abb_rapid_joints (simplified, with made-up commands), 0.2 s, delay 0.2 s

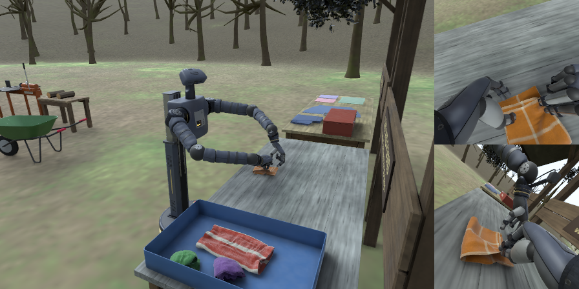R joints 62 31 -71 64 129 -48 -76, 634 -56 849, 11 45 -88, 20 86 47, 0, tips 14 41 125, 24 46 124, 7 51 126, -9 41 57, -21 40 52. L joints 84 20 -98 66 83 -52 65, 661 33 851, -25 -40 -88, -95 -9 31, 36, tips 15 -21 125, 24 -72 126, 6 -72 125, -10 -40 66, -21 -39 59. Torso joints 649. Base. Camera 1160 -1661 1616, -45 82 -34, 88 47 -2
T_ROB_R: MoveAbsJ [62.2,30.6,-70.9,63.6,129.0,-47.9,-76.0], v10, fine, tool0;
T_ROB_R: g_MoveTo 0.0;
T_ROB_R: Set_thumb [13.8,41.1,125.0];
T_ROB_R: Set_index [24.0,45.9,124.2];
T_ROB_R: Set_middle [6.7,51.1,125.9];
T_ROB_R: Set_ring [-9.5,40.7,57.2];
T_ROB_R: Set_little [-21.2,40.0,51.9];
T_ROB_L: MoveAbsJ [84.1,20.3,-98.3,66.3,82.7,-51.9,65.0], v10, fine, tool0;
T_ROB_L: g_MoveTo 36.0;
T_ROB_L: Set_thumb [14.7,-21.4,124.6];
T_ROB_L: Set_index [24.0,-72.4,125.6];
T_ROB_L: Set_middle [6.4,-72.4,125.3];
T_ROB_L: Set_ring [-9.8,-39.9,66.4];
T_ROB_L: Set_little [-21.4,-39.2,59.3];
Set_torso [649.2];
Set_base [0.0,0.0,0.0];

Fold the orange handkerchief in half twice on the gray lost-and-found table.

T_ROB_R: MoveAbsJ [58.5,30.6,-65.7,62.9,133.0,-49.2,-81.8], v150, fine, tool0;
T_ROB_R: Set_thumb [20.3,81.8,101.8];
T_ROB_R: Set_index [17.2,29.5,115.5];
T_ROB_R: Set_middle [3.7,31.4,113.3];
T_ROB_R: Set_ring [-10.3,42.5,55.9];
T_ROB_R: Set_little [-21.1,40.6,51.2];
T_ROB_L: g_MoveTo 36.2;
T_ROB_L: Set_thumb [14.9,-20.8,124.0];
T_ROB_L: Set_index [24.1,-71.8,124.8];
T_ROB_L: Set_middle [6.3,-72.2,125.2];
T_ROB_L: Set_ring [-9.9,-39.9,66.6];
T_ROB_L: Set_little [-21.5,-38.9,59.0];
